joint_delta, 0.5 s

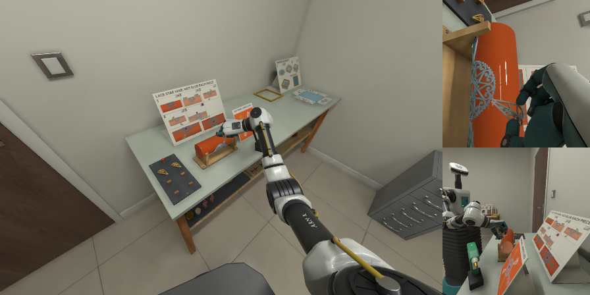R joints 50 23 73 68 -81 -90, 679 -265 118, 59 15 -80, 10 96 25, 11, tips 18 28 106, 17 65 108, 7 43 69, -10 41 61, -21 40 55. Torso joints 271. Base. Camera 122 -34 594, 68 -27 -68, -34 -94 3

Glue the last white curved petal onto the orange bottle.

R508494478495504487498t500500499i501498499m500500500r500500500l500499500
